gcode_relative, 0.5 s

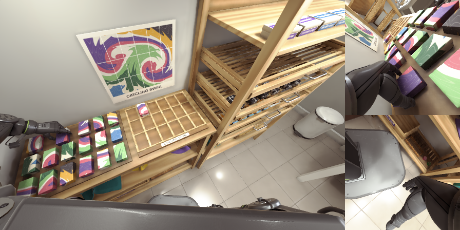R 82 -216 513, -49 -34 -80, 66 46 -60, 81, tips 13 -10 103, 18 89 104, 3 90 105, -11 90 102, -24 88 86. L 407 593 890, 6 4 -100, -49 87 0, 40, tips 13 -3 105, 12 -75 105, 5 -36 62, -8 -34 55, -18 -33 50. Base. Camera 126 5 1487, 60 3 -80, 5 -100 0

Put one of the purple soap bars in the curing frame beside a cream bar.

T2 G91 G1 X0.0 Y0.0 Z0.0 A0.0 B0.0 C0.0 S30.1
T2 M100 (thumb) 0.0 -5.4 0.0
T2 M100 (index) 0.0 8.5 0.0
